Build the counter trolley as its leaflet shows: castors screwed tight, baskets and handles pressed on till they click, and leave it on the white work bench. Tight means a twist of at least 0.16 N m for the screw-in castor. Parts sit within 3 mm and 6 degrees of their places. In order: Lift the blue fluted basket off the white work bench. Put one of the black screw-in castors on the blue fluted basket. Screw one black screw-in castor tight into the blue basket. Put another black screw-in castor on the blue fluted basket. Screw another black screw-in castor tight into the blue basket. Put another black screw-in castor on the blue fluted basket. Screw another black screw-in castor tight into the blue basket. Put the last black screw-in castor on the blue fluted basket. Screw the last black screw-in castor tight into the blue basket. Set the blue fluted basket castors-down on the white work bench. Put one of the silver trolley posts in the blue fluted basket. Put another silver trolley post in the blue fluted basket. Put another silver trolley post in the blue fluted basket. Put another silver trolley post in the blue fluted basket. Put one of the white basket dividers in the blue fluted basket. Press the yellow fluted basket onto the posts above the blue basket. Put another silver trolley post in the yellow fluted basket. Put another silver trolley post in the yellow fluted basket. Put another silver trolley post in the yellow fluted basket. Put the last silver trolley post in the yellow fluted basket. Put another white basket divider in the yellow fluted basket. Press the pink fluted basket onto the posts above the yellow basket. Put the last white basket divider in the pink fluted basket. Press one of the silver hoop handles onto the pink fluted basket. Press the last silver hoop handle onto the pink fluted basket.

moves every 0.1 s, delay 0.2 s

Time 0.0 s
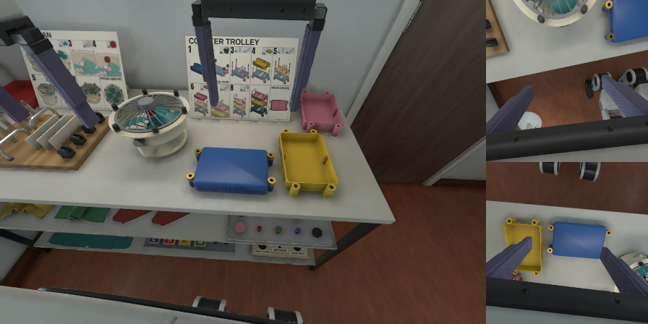C550 R503547324500600500401500512128e565492283 L415552319500600500599500488128e377493255 E507550

hold
R500498500 L500498500
R500492500e500492500 L500492500e500492500
R500484500e500484500 L500484500e500484500
R500478500e500479500 L500478500e500479500
R500475500e499478499 L500475500e501477500
R500475500e499478499 L500476500e501478500
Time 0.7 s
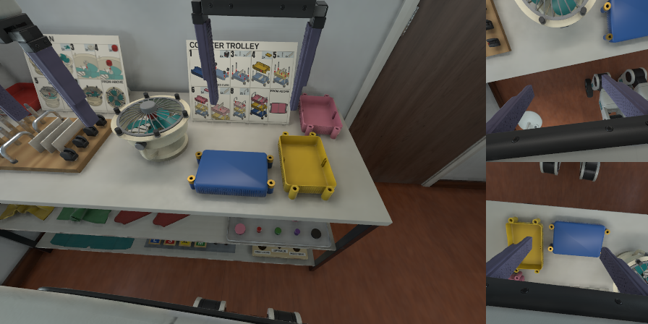C550 R503546324500600500401500512128e565493283 L415551319500600500599500488128e377494255 E507550

R500479500e500480500 L500479500e500480500
R500480500e500480500 L500480500e500480500
R500481500e500480500 L500481500e500480500
R500481500e500480500 L500481500e500480500
R500481500e500480500 L500481500e500480500
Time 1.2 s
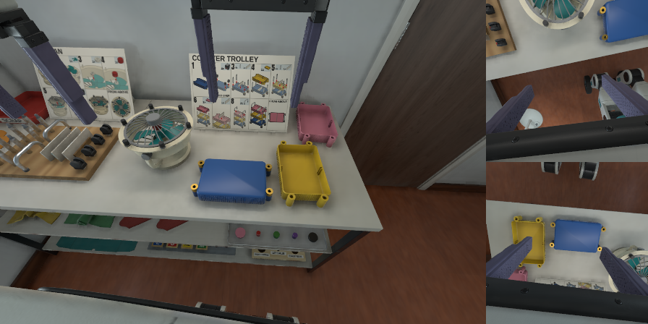C550 R503545324500600500401500512128e565492283 L415550319500600500599500488128e377493255 E507550

R500482500e501481500 L500481500e500480500
R500485500e502482501 L500485500e499482500
R500492500e502488501 L500493500e498489500
hold
hold
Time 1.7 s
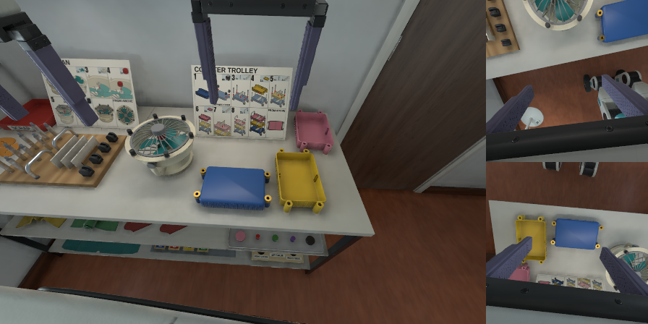C550 R503546324500600500401500512128e565492283 L415551319500600500599500488128e377493255 E507550

L500499500
hold
hold
E511499
E533497
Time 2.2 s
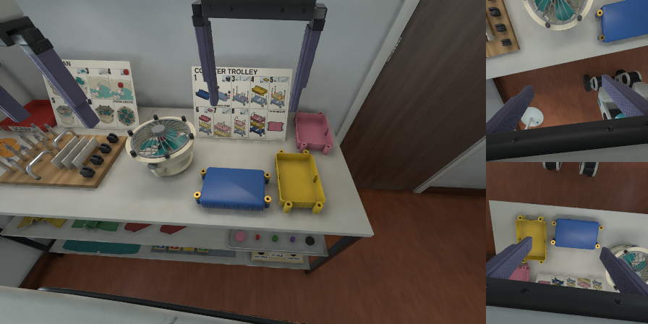C550 R503547324500600500401500512128e565492284 L415552319500600500599500488128e377493255 E507550

E556494
E562494
E547495
hold
hold
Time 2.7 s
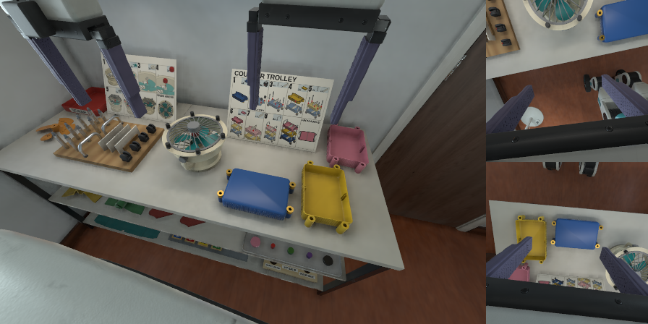C549 R523547321500600500406500533128e575492268 L436552335500600500594500467128e385493281 E520548

hold
hold
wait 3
B500500497
B501500490
B503500481
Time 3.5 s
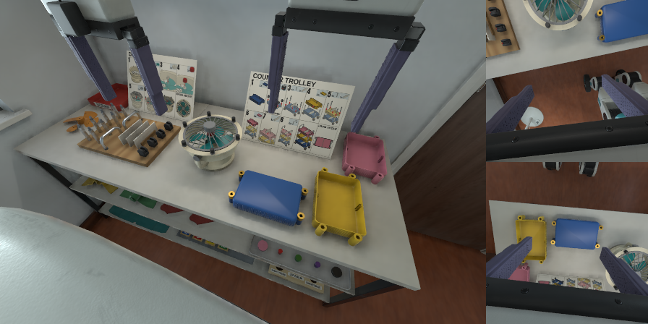C548 R529547319500600500408500539128e577492263 L442552338500600500592500461128e388493287 E523548

B505500472
L501500501 B505500464
R501500500 B506500456
R501500499 L501500500 B507500449
B508499443
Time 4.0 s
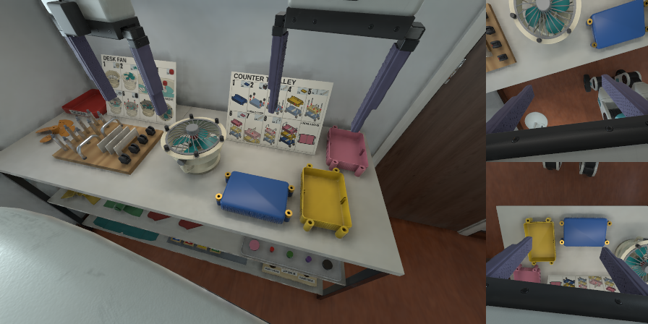C548 R529547319500600500408500539128e576492264 L442552338500600500592500461128e387493285 E523548

B509499437
B510499432
L501499500 B511500428
B511500425
R501500500 B511499422
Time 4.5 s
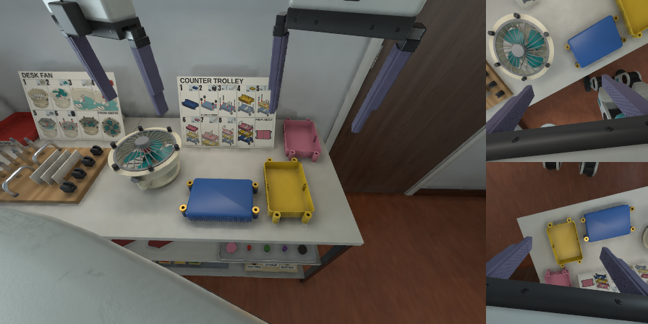C548 R529547319500600500408500539128e576492265 L443552338500600500592500461128e386493284 E523548

B511499420
B511499419
B511499420
B512499421
B511499423
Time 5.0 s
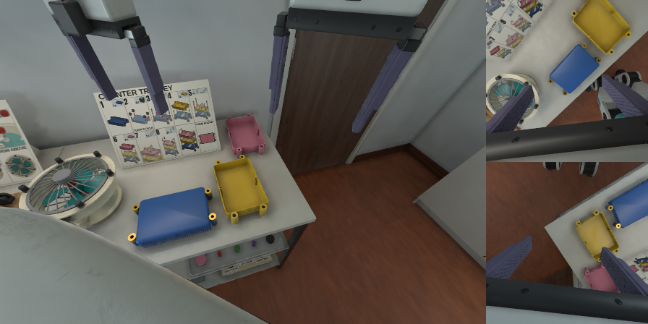C548 R529547319500600500408500539128e576492265 L443552338500600499592500461128e386493283 E523548

B510499426
B510499430
B510500435
R499500500 B509500440
B507500447
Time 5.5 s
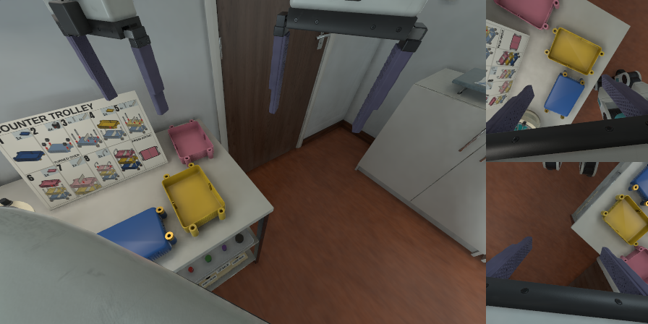C548 R529547319500600500408500539128e576492265 L443552338499600500592500461128e387493284 E523548

L499500499 B506499454
B506500461
B505500468
B503500477
R499500500 B502500485
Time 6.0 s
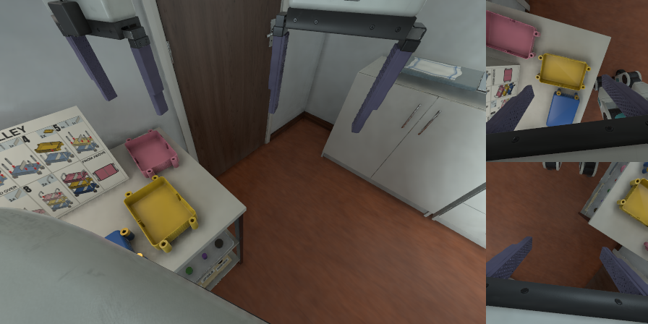C548 R529547319500600500408500539128e576492264 L442552338499600500592500461128e387493286 E523548

L499500499
B496500497
L499500500 B487500495
B477500490
B468500485
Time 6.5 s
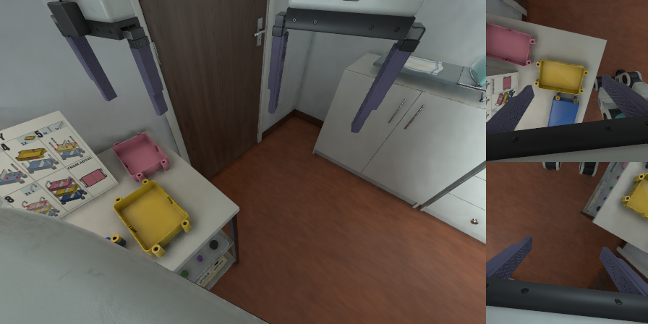C548 R529548319500600500408500539128e577492263 L442553338500600499592500461128e388493287 E523548

B460501481
B453501478
B447501476
B442501473
B437502471
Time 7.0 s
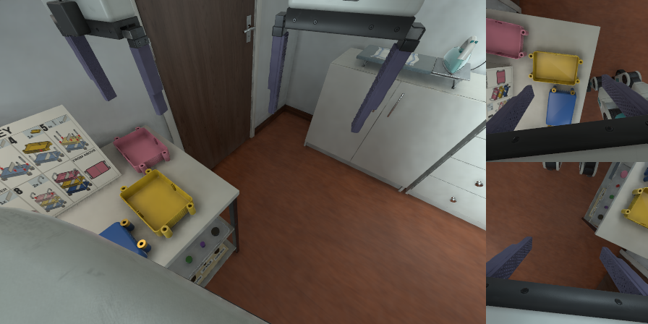C548 R529547319500600500408500539128e578492266 L442552338500600500592500461128e388493289 E523548

L500500500 B434502469
B433502469
B433502469
B435502470
B437502471
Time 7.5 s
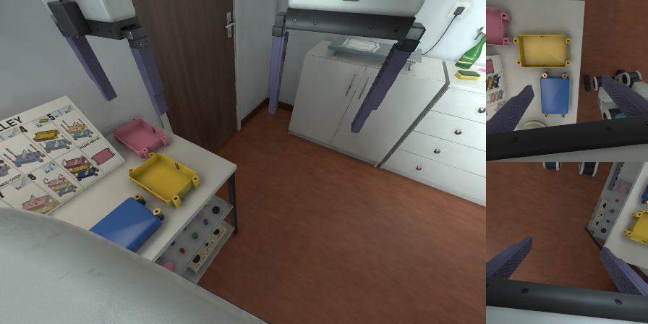C548 R529547319500600500408500539128e578492268 L442552338500600500592500461128e389493290 E523548

B441502473
B447501475
B454501478
B461501481
B468500485
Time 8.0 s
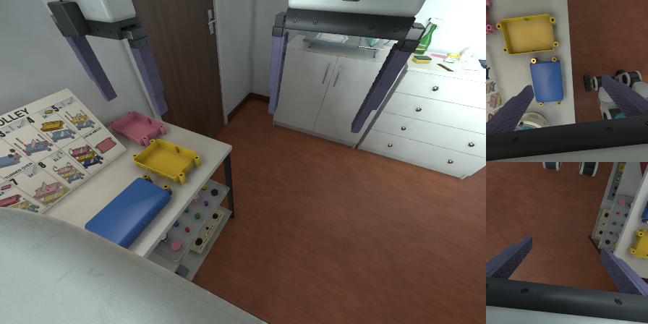C548 R529547319500600500408500539128e578492266 L442552338500600500592500461128e389493289 E523548

B477500490
B487500494
L500501501 B496500499
R500501502 B501500505
B503500512
